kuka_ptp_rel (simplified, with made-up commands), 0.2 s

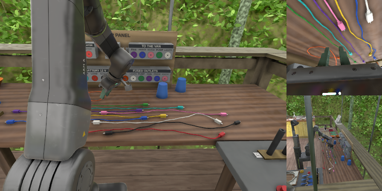R joints 8 31 91 39 51 -91, 547 -11 95, 28 46 -84, -86 52 0, 24. Torso joints 380. Base. Camera -136 -151 443, 89 -7 -46, -7 -100 2

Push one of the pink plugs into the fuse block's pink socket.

PTP_REL {A1 0.76, A2 1.88, A3 0.04, A4 0.27, A5 3.28, A6 -8.78}
